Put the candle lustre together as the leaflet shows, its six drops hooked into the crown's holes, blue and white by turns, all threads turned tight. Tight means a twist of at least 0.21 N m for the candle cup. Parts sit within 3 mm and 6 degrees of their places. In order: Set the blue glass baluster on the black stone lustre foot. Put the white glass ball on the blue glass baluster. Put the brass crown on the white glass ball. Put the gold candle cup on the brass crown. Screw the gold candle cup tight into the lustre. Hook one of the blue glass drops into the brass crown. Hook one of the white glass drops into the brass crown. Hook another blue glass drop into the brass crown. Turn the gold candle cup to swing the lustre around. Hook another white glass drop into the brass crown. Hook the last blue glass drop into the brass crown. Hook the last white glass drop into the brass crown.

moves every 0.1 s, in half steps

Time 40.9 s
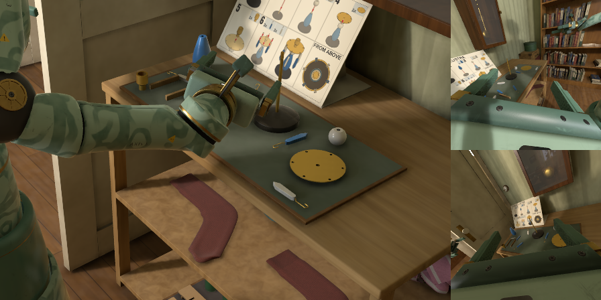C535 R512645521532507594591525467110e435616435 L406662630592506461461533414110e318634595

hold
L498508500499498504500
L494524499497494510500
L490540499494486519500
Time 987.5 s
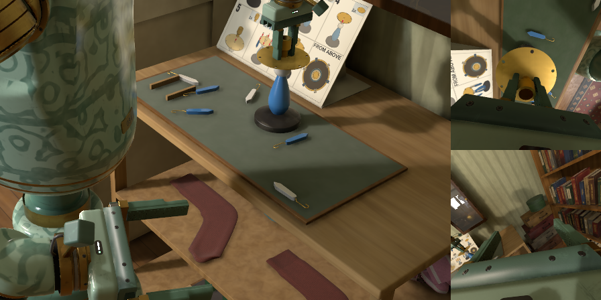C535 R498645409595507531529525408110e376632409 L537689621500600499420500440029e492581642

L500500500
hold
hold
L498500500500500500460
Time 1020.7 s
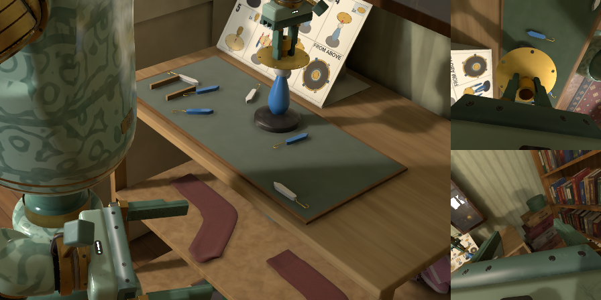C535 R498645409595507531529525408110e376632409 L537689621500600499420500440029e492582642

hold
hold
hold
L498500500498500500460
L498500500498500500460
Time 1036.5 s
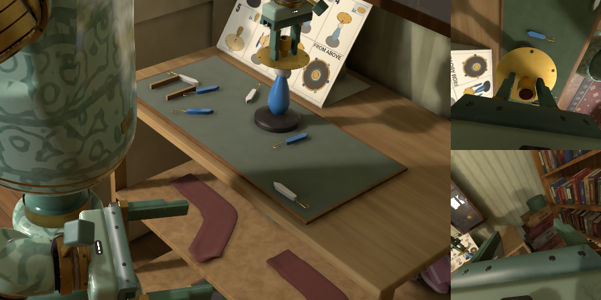C535 R498645409595507531529525408110e376633409 L537689621500600499420500440031e491582642

L500500500500500500460
L500500500500500500490
L500500500500500500490
L500500500500500500490
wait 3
L500502500
hold
hold
L500502500500500500515
hold
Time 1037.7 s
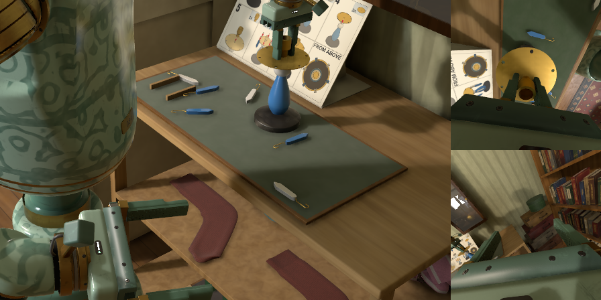C535 R498645409595507531529525408110e376633409 L537689621500600499420500440040e491582642

hold
L498500500
L498500500500500500460
L500500500500500500460
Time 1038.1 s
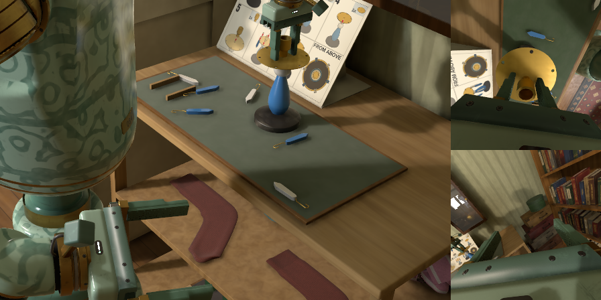C535 R498645409595507531529525408110e376633409 L537689621500600499420500440029e491581642

L500500500500500500460
L500500500500500500490
L500500500500500500490
L500500500500500500490
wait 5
L500502500
hold
hold
L500502500500500500515
hold
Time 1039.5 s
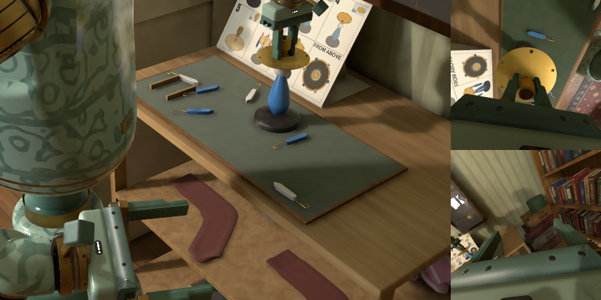C535 R498645409595507531529525408110e376633409 L537689621500600499420500440034e492581642

hold
L498500500
L498500500500500500460
L500500500500500500460
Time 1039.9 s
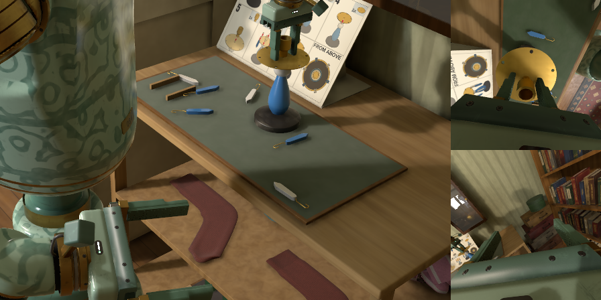C535 R498645409595507531529525408110e376633409 L537689621500600499420500440029e491581642

L500500500500500500460
L500500500498500500490
L500500500498500500490
L500500500500500500490
hold
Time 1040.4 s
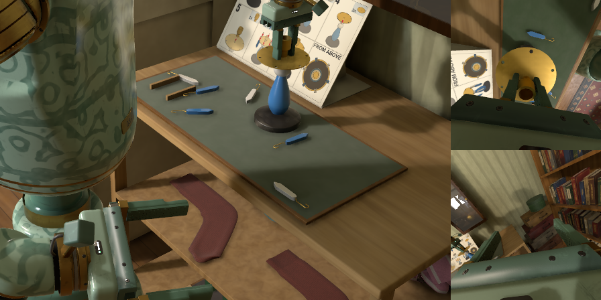C535 R498645409595507531529525408110e376633409 L537689621500600499420500440029e491582642

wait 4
L500502500
hold
hold
L500502500500500500515
hold
hold
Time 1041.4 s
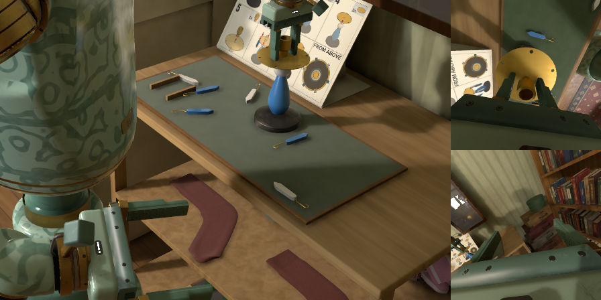C535 R498645409595507531529525408110e376633409 L537689621500600499420500440044e492581642

L498500500
L498500500500500500460
L500500500500500500460
L500500500500500500465
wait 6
L500502500
hold
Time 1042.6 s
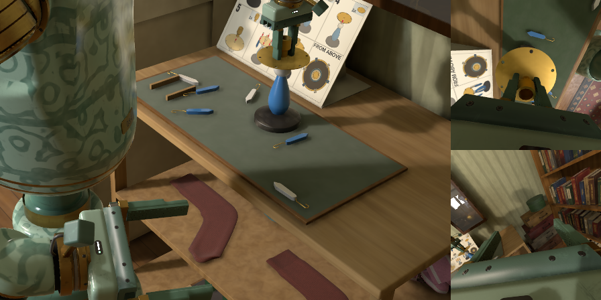C535 R498645409595507531529525408110e376632409 L537689621500600499420500440029e492581642

hold
L500502500500500500515
hold
hold
L498500502
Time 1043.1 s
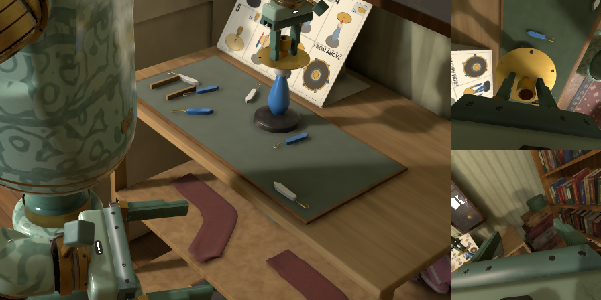C535 R498645409595507531529525408110e376633409 L537689621500600499420500440044e492581642

L498500502500500500460
L500500500500500500460
L500500500500500500460
L500500500500500500490
L500500500500500500490
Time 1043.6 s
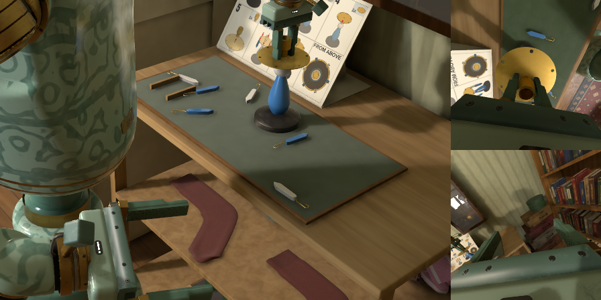C535 R498645409595507531529525408110e376633409 L537689621500600499420500440029e491581642

L500500500500500500490
hold
hold
L500502500
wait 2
L500502500500500500515
hold
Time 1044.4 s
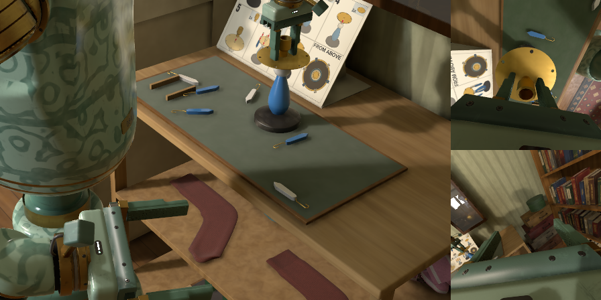C535 R498645409595507531529525408110e376633409 L537689621500600499420500440044e492581642

hold
hold
L500500500500500500460
L500500500498500500460
L500500500500500500471
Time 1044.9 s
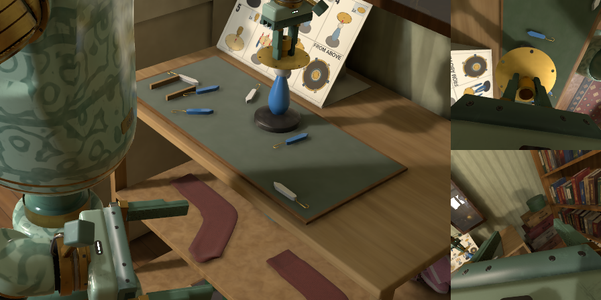C535 R498645409595507531529525408110e376633409 L537689621500600499420499440029e491581642

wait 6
L500502500
hold
hold
L500502500500498500515
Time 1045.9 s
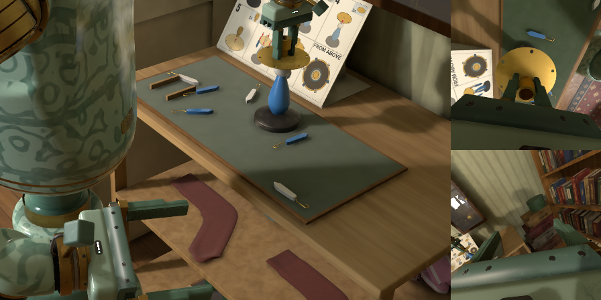C535 R498645409595507531529525408110e376632409 L537689621500600499420500440029e492581642

hold
L498500500500500500500
hold
hold
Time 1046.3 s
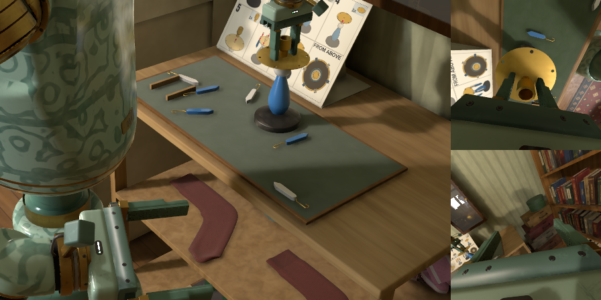C535 R498645409595507531529525408110e376633409 L537689621500600499420500440044e492581642

hold
L500500500500500500460
L500500500500500500460
L500500500498500500471
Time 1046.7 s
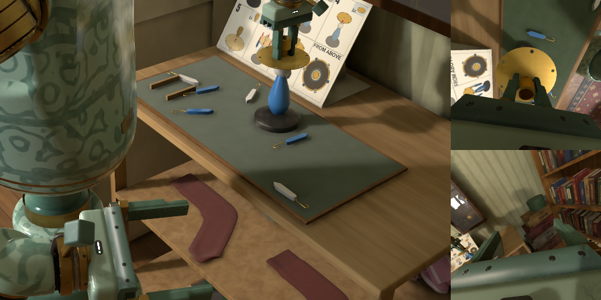C535 R498645409595507531529525408110e376632409 L537689621500600499420500440029e492581642

hold
hold
L500500500500500500500
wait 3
L500502500
hold
hold
L500502500500500500515
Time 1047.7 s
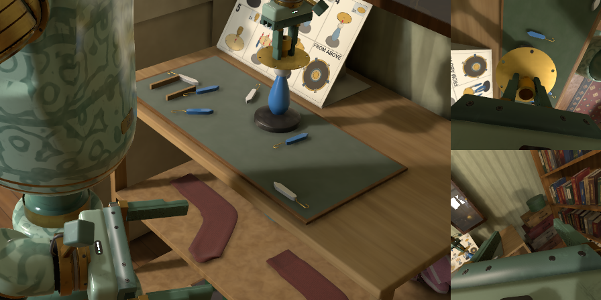C535 R498645409595507531529525408110e376632409 L537689621500600499420500440029e492581642

hold
hold
L498500500
L498500500500500500460
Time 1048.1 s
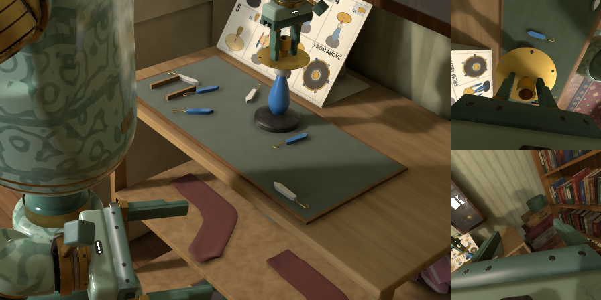C535 R498645409595507531529525408110e376633409 L537689621500600499420500440043e492581642

L500500500500500500460
L500500500500500500470
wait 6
L500502500
hold
hold
L500502500500500500515
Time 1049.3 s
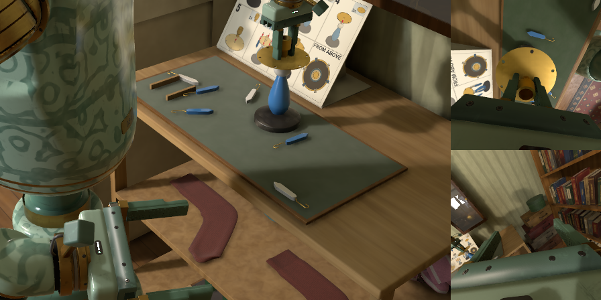C535 R498645409595507531529525408110e376632409 L537689621500600499420500440029e492581642

hold
hold
hold
L498500502500500500460
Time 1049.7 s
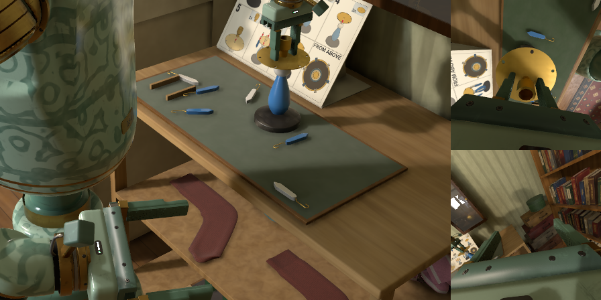C535 R498645409595507531529525408110e376633409 L537689621500600499420500440043e492581642

L498500502500500500460
L500500500500500500470
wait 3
L500502500
hold
hold
L500502500500500500515
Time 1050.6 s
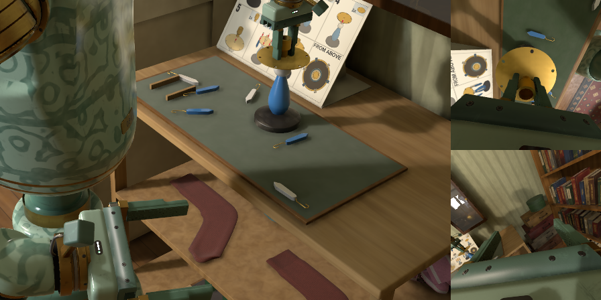C535 R498645409595507531529525408110e376632409 L537689621500600499420500440029e492581642

hold
hold
hold
L498500500498500500460
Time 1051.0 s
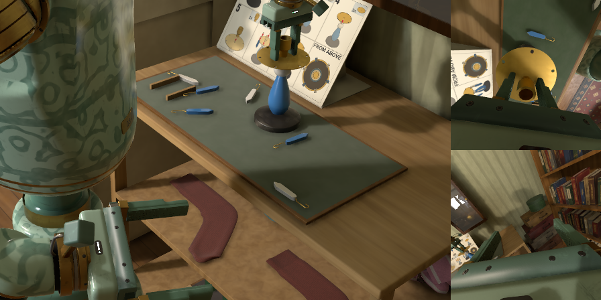C535 R498645409595507531529525408110e376633409 L537689621500600499420500440044e492581642

L498500500498500500460
L500500500500500500471
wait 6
L500502500
hold
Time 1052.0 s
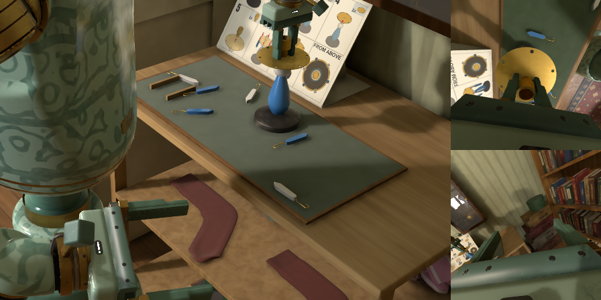C535 R498645409595507531529525408110e376632409 L537689621500600499420500440029e492581642

hold
L500502500500500500515
hold
hold
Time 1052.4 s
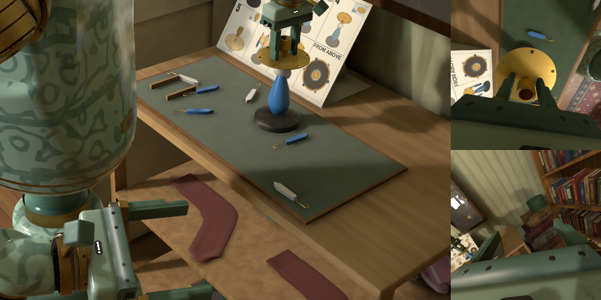C535 R498645409595507531529525408110e376633409 L537689621500600499420500440044e492581642

L498500502
L498500502500500500460
L500500500500500500460
L500500500500500500460
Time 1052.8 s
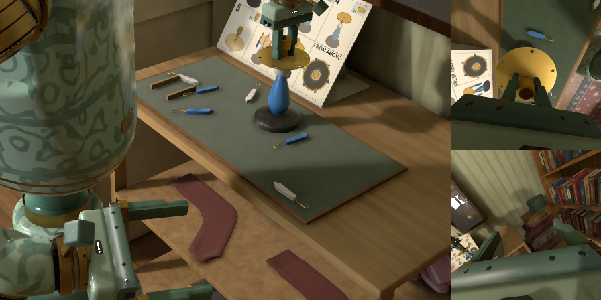C535 R498645409595507531529525408110e376633409 L537689621500600499420500440029e492581642

L500500500500500500490
L500500500500500500490
L500500500500500500490
hold
hold
L500502500
hold
hold
L500502500500500500515
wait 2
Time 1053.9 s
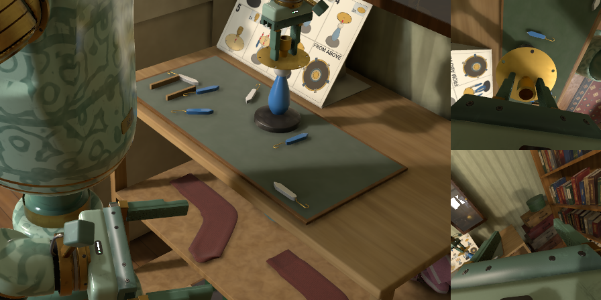C535 R498645409595507531529525408110e376633409 L537689621500600499420500440044e492581642

hold
L500500500500500500460
L500500500500500500460
L500500500500500500460
L500500500500500498490
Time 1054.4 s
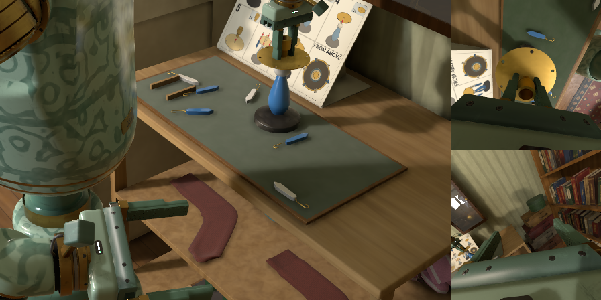C535 R498645409595507531529525408110e376633409 L537689621500600499420500440029e492581642

L500500500498500500490
L500500500498500500490
hold
L500500500500500500500
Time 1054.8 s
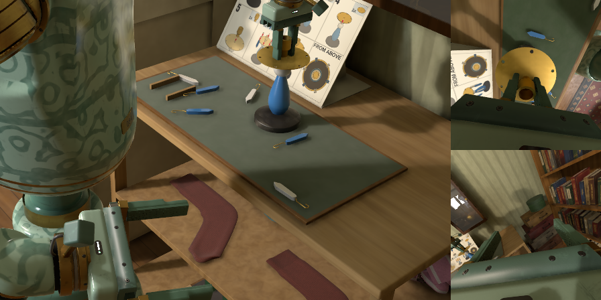C535 R498645409595507531529525408110e376633409 L537689621500600499420500440029e492581642

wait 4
L500502500
hold
hold
L500502500500500500515
hold
hold
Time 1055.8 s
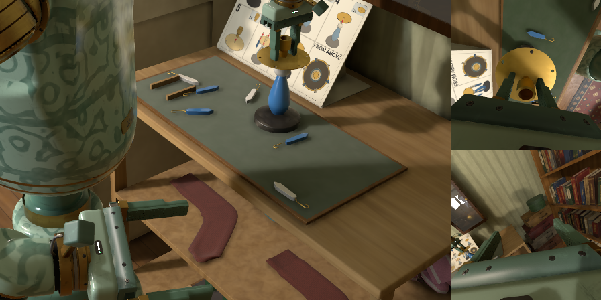C535 R498645409595507531529525408110e376633409 L537689621500600499420500440044e492581642

hold
L500500502500500500460
L500500502500500500460
L500500500500500500471
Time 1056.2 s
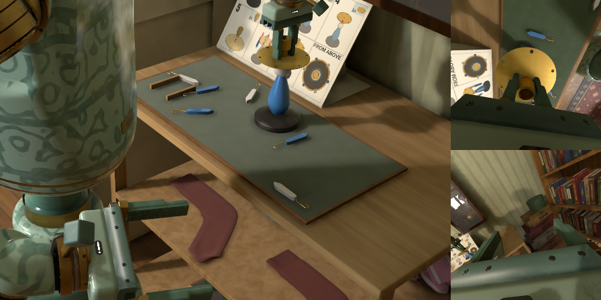C535 R498645409595507531529525408110e376633409 L537689621500600499420500440029e492581642

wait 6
L500502500
hold
hold
L500502500500500500515
hold
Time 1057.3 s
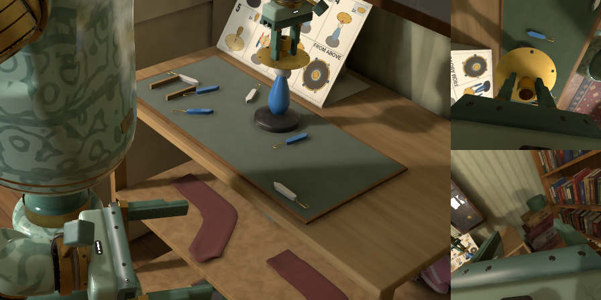C535 R498645409595507531529525408110e376633409 L537689621500600499420500440043e492581642

hold
L498500502
L498500500500500500460
L498500500500500500460
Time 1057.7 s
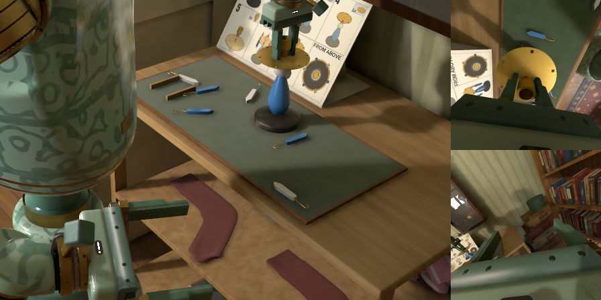C535 R498645409595507531529525408110e376633409 L537689621500600499420500440029e492581642

L500500500500500500467
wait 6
L500502500
hold
hold
L500502500498500500515
hold
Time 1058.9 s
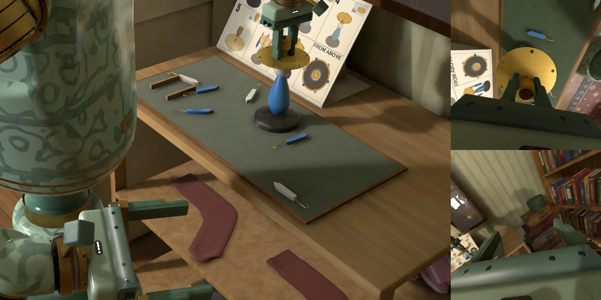C535 R498645409595507531529525408110e376633409 L537689621500600499420500440034e492581642

hold
hold
L498500500500500500460
L498500500500500500460
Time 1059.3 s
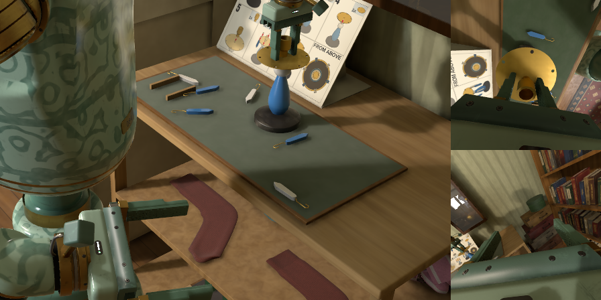C535 R498645409595507531529525408110e376633409 L537689621500600499420499440029e492581642

L500500500500500500471
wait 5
L500502500
hold
hold
L500502500500500500515
hold
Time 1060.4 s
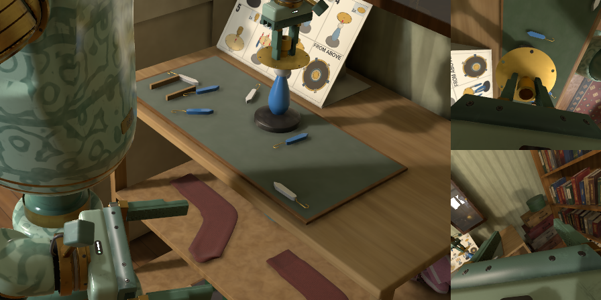C535 R498645409595507531529525408110e376633409 L537689621500600499420500440044e492581642

hold
hold
L498500500500500500460
L498500500500500500460
L500500500500500500460
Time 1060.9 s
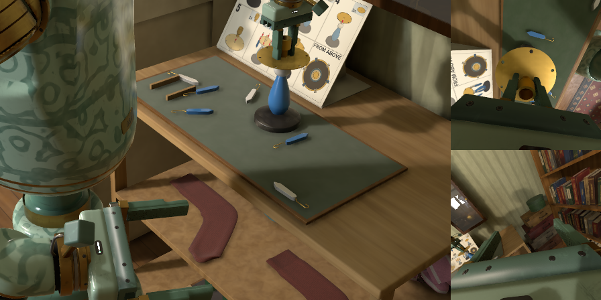C535 R498645409595507531529525408110e376633409 L537689621500600499420500440029e492581642

L500502500500500500490
L500502500500500500490
L500502500500500500490
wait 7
L500502500500500500515
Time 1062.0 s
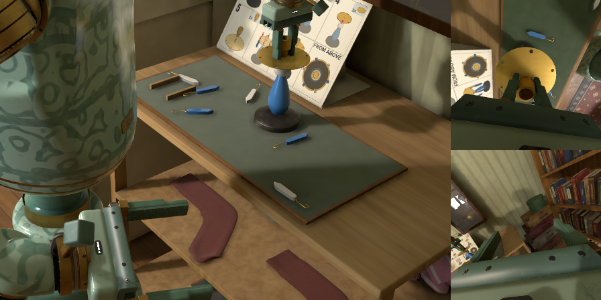C535 R498645409595507531529525408110e376633409 L537689621500600499420500440029e492581642

hold
hold
hold
L500500502500500500460
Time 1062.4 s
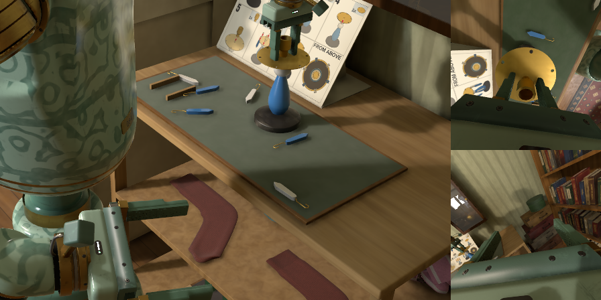C535 R498645409595507531529525408110e376633409 L537689621500600499420500440044e492581642

L500500502500500500460
L500500500500500500465
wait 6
L500502500
Le493508507
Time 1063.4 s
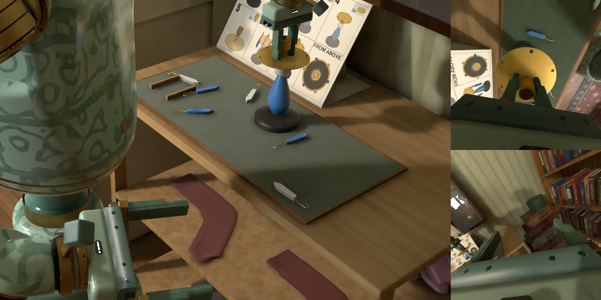C535 R498645409595507531529525408110e376632409 L537689621500600499420500440029e492581642

hold
hold
hold
L500502500500500500515
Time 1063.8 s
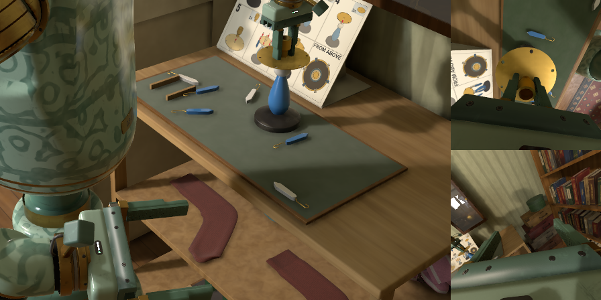C535 R498645409595507531529525408110e376632409 L537689621500600499420500440029e491582643

hold
hold
L498500500
L498500500498500500460
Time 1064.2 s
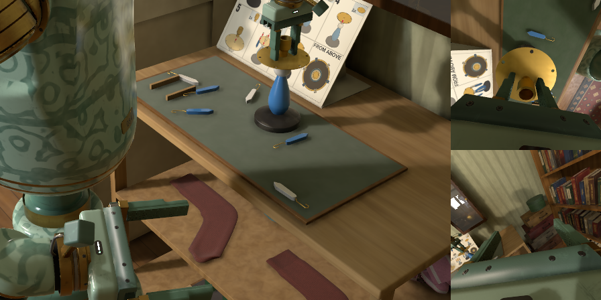C535 R498645409595507531529525408110e376632409 L537689621500600499420500440043e491582642

L498500500498500500460
L500500500500500500471
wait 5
L500502500
hold
hold
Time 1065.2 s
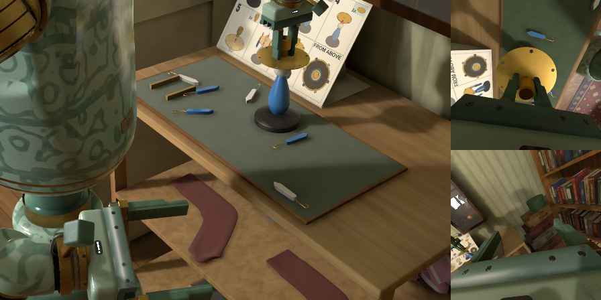C535 R498645409595507531529525408110e376632409 L537689621500600499420499440029e491582643

L500502500500500500515
hold
hold
hold
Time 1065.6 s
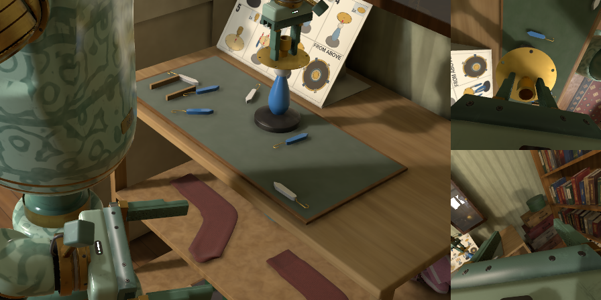C535 R498645409595507531529525408110e376632409 L537689621500600499420500440044e491582643

L500500500500498500460
L500500500500498500460
L498500500500500500464
hold
hold
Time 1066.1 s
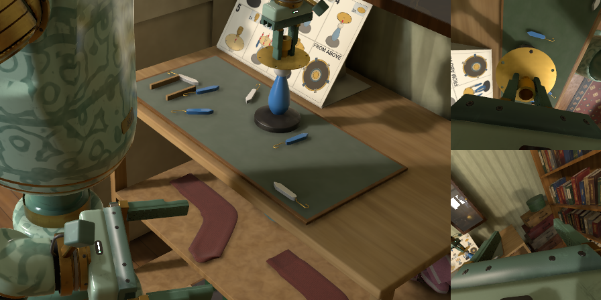C535 R498645409595507531529525408110e376632409 L537689621500600499420500440029e491582643

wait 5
L500502500
hold
hold
hold
L498502502500500500515
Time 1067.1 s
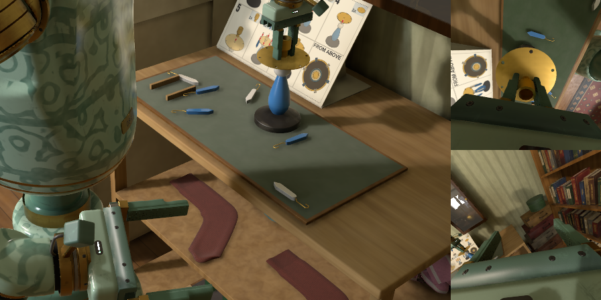C535 R498645409595507531529525408110e376632409 L537689621500600499420500440029e491582642

hold
hold
L500500500
L500500500500500500460
L500500500500500500460
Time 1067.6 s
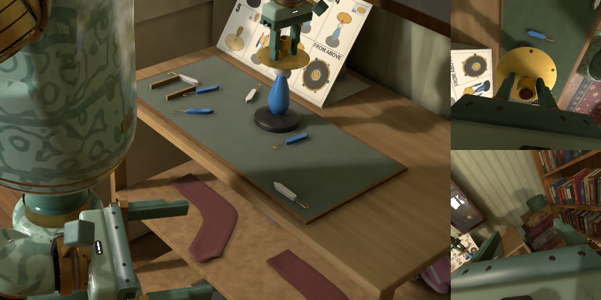C535 R498645409595507531529525408110e376632409 L537689622500600499420500440042e491582643

L500500500500500500460
L500500500500500500490
L500500500498500500490
L500500500498500500490
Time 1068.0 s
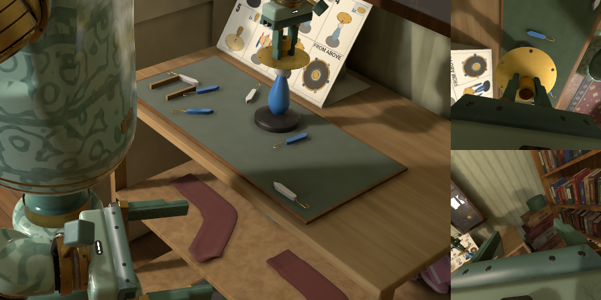C535 R498645409595507531529525408110e376632409 L537689621500600499420500440029e491582643

hold
L500500500500500500500
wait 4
L500502500
hold
hold
L500502500500500500515
hold
